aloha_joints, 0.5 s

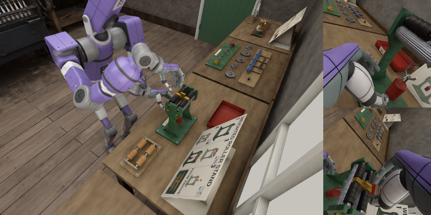R joints 111 14 -46 86 -101 84 143, 563 62 315, 39 9 -92, -7 100 7, 24, tips 15 27 124, 21 66 125, 4 66 125, -12 67 122. L joints 42 0 -39 120 -57 -101 122, 513 111 108, 85 -2 -53, -3 -100 0, 51, tips 15 -14 124, 21 -80 125, 4 -80 125, -12 -81 122. Torso joints 379. Base. Camera 955 -413 835, -47 49 -73, 70 72 3
[0.729, 0.004, -0.675, 2.101, -0.999, -1.769, 2.121, 0.54, 0.015, -0.014, 0.124, 0.021, -0.080, 0.125, 0.004, -0.080, 0.125, -0.012, -0.081, 0.122, 1.941, 0.248, -0.810, 1.508, -1.763, 1.461, 2.500, 0.25, 0.015, 0.027, 0.124, 0.021, 0.066, 0.125, 0.004, 0.066, 0.125, -0.012, 0.067, 0.122, 0.379, 0.000, 0.000, 0.000]

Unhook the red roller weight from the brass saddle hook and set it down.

[0.728, 0.005, -0.675, 2.102, -0.997, -1.768, 2.121, 0.54, 0.015, -0.013, 0.124, 0.021, -0.081, 0.126, 0.004, -0.080, 0.125, -0.012, -0.081, 0.122, 1.938, 0.224, -0.811, 1.489, -1.786, 1.427, 2.530, 0.25, 0.015, 0.027, 0.124, 0.021, 0.066, 0.125, 0.004, 0.066, 0.125, -0.012, 0.067, 0.122, 0.379, 0.000, 0.000, 0.000]
